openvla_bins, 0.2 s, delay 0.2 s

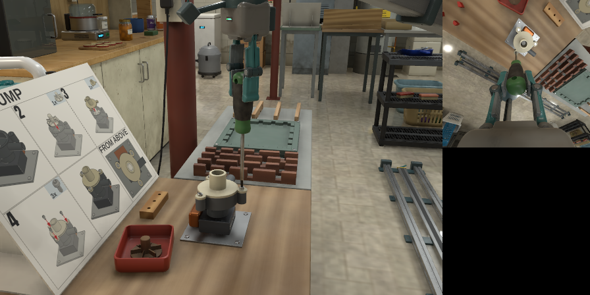R 36 -94 670, 0 94 35, -45 -31 84, 32. Base. Camera 407, 0 -94 -35

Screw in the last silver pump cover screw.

128 125 127 128 87 113 1 128 128 128
